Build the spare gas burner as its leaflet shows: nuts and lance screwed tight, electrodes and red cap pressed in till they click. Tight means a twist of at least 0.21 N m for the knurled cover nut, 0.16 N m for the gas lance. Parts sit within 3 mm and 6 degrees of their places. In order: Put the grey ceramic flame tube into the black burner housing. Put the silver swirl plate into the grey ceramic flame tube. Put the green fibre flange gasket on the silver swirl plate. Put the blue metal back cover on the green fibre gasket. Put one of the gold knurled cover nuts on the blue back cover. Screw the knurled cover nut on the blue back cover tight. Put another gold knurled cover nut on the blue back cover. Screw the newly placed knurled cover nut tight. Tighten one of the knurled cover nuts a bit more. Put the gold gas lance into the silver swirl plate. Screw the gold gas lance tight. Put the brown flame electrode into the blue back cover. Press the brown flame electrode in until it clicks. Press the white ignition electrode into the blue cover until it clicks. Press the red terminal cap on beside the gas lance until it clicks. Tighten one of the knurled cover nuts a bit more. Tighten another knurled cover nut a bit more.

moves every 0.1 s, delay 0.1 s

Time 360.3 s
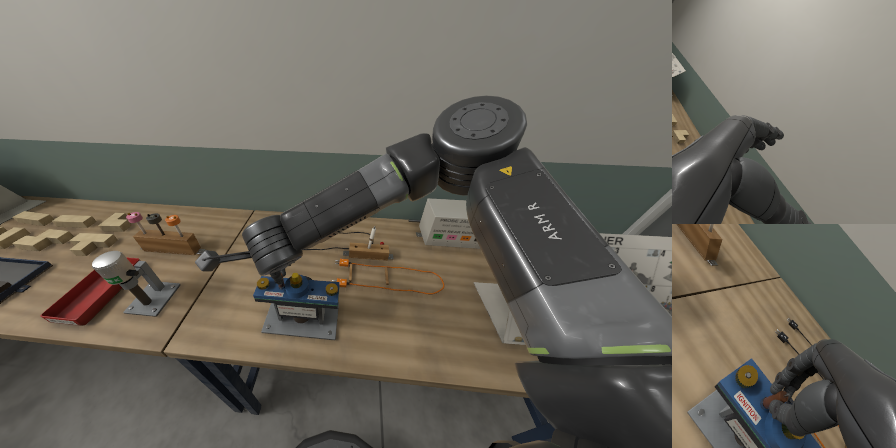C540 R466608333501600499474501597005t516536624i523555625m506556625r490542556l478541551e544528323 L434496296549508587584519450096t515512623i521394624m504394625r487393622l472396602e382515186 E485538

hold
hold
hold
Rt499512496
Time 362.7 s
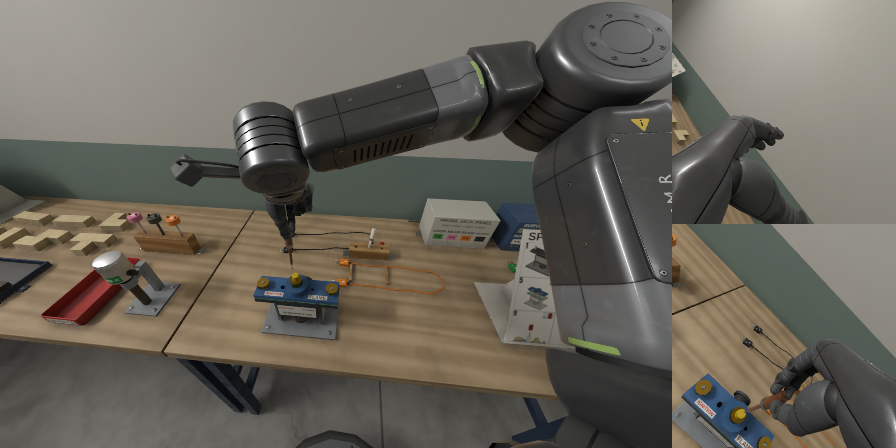C539 R478573332499600499491501600005t515536624i523554625m506556626r490543555l478542551e558509313 L434496296549508587584519450096t515512623i521394624m504394625r487393622l472396602e382515186 E485538

R516537500500511500500t499514495
R507532500500507500500t499514495m500491496
R502521501500504500500t500515495e492505504
R501510501
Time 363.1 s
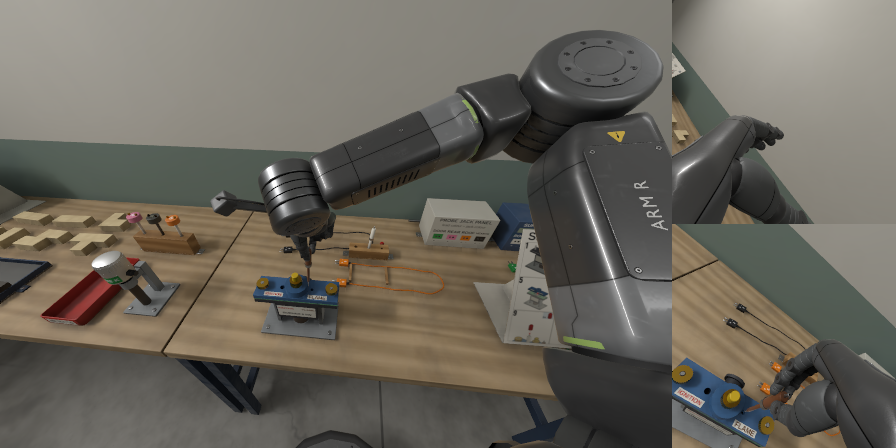C540 R485588331498600499508501600004t514535624i524553625m506556626r490543555l478542551e558514316 L434496296549508587584519450096t515512623i521394624m504394625r487393622l472396602e382515185 E485538

Rt500516495
Rt500516494m499490495
hold
Rt500517494i498493498
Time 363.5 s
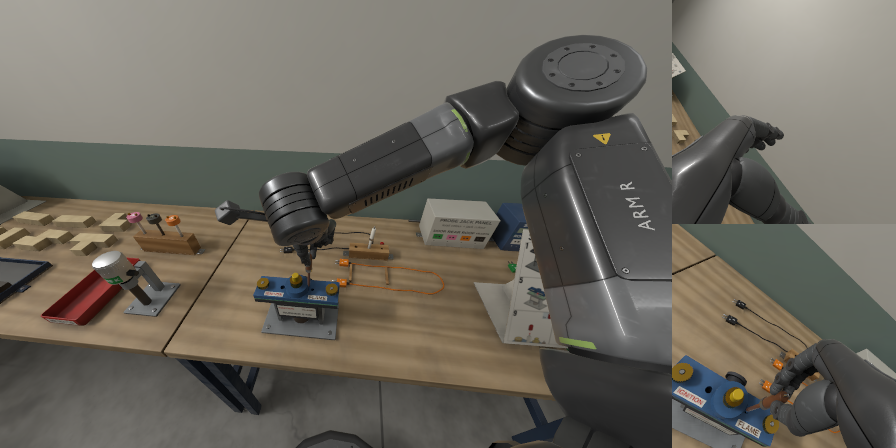C539 R485589331499600499509501600004t514536624i524553625m507556626r490543555l478542551e557514317 L434496296549508587584519450096t515512623i521394624m504394625r487393622l472396602e382515186 E485538

R500500500501500498500
R500501500502500496500t501517494i498492497
R501501500503500496500t501518493m499489494
R501501500503500496500
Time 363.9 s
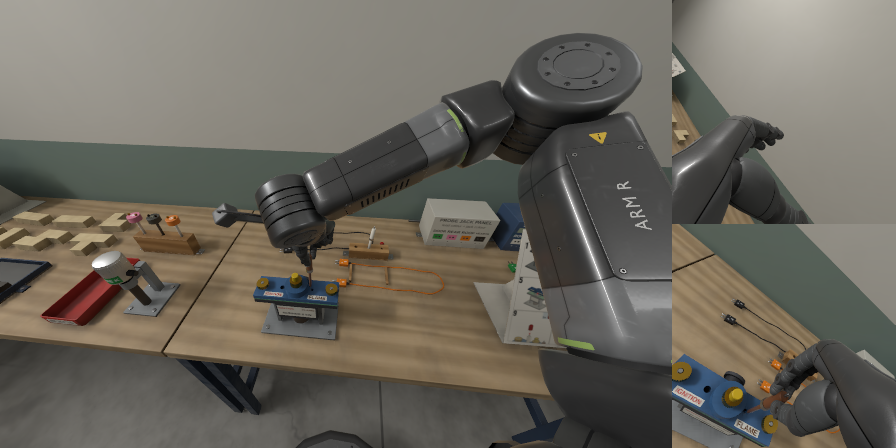C540 R485590331502600501509499600004t514536624i524553625m506556626r490543555l478542551e555513316 L434496296549508587584519450096t515512623i521394624m504394625r487393622l472396602e382515186 E485538

hold
hold
hold
R501500501
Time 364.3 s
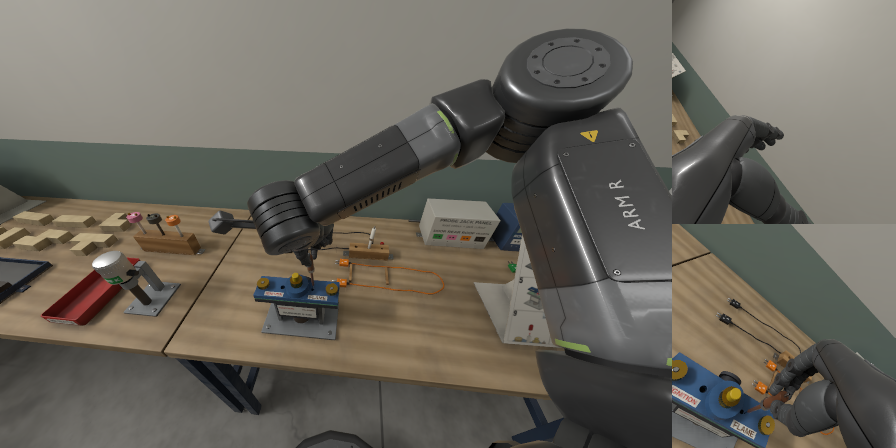C539 R485590331505600503509496600004t514536624i524553625m506556625r490543555l478542551e553513316 L434496296549508587584519450096t515512623i521394624m504394625r487393622l472396602e382515186 E485538

R500502501499500501500
R500504500
R500505500
R501506500
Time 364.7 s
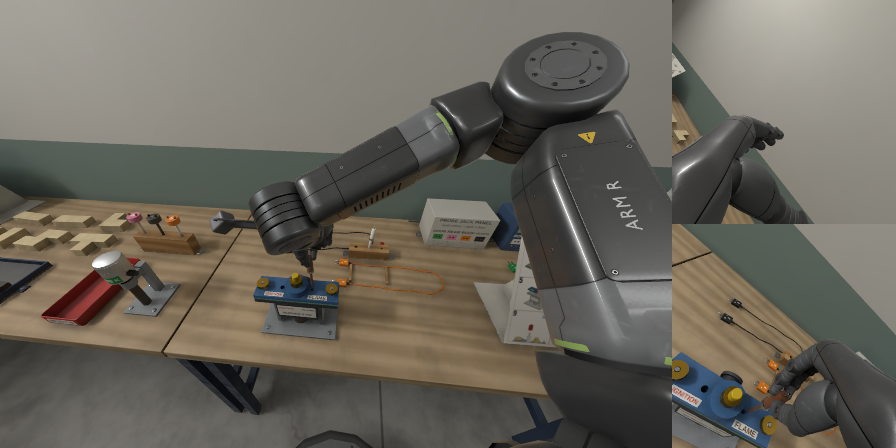C539 R485591331504600502509497600004t514536624i524553625m506556625r490543555l478542551e553514317 L434496296549508587584519450096t515512623i521394624m504394625r487393622l472396602e382515186 E485538

R501506501
R502506501
R501505501
R501505500
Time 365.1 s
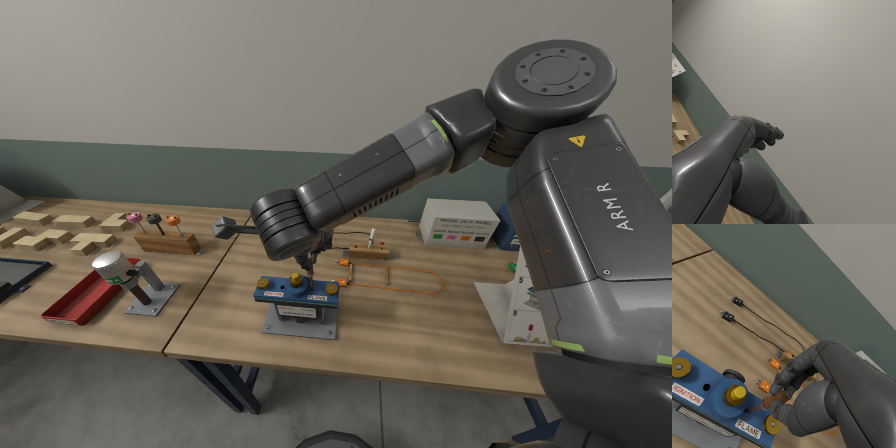C539 R485594331504600502509497600004t514536624i524553625m506556625r490543555l478542551e552515318 L434496296549508587584519450096t515512623i521394624m504394625r487393622l472396602e382515186 E485538

R501505500
R501505500
R501505501
R501506501
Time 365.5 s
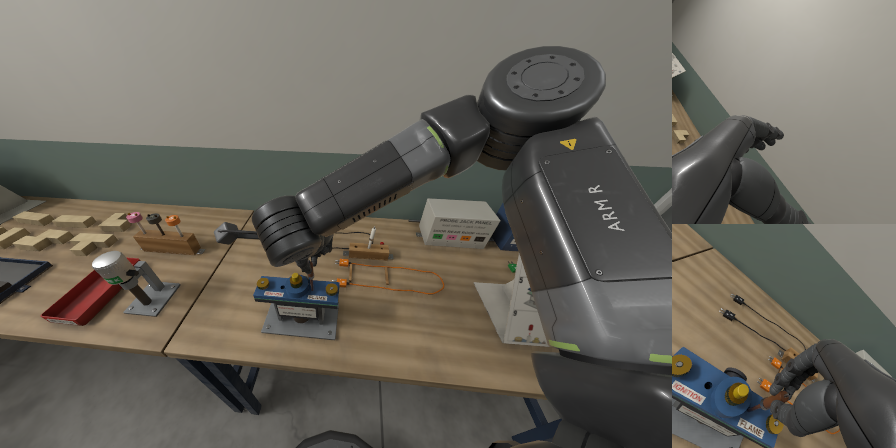C539 R485596331504600502509497600004t514536624i524553625m506556625r490543555l478542551e552517318 L434496296549508587584519450096t515512623i521394624m504394625r487393622l472396602e382515186 E485538

R501506501
R501505500
R501504500
hold
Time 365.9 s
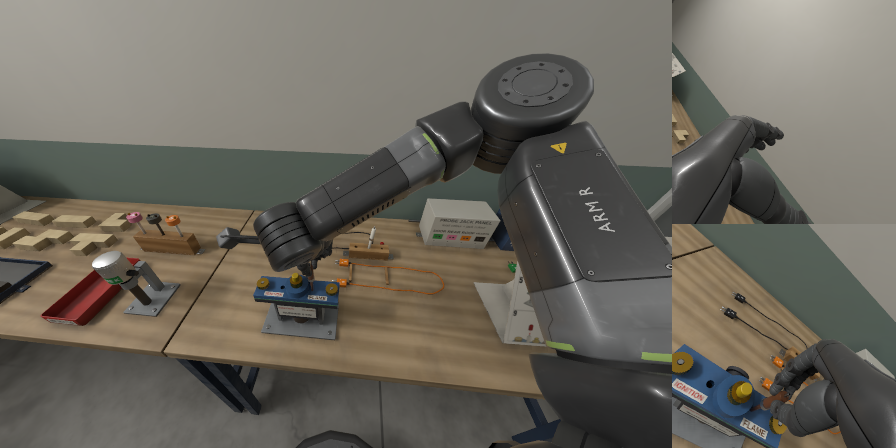C540 R485598331504600502509497600004t514536624i524553625m506556625r490543555l478542551e551518319 L434496296549508587584519450096t515512623i521394624m504394625r487393622l472396602e382515186 E485538

hold
R501500501
hold
hold
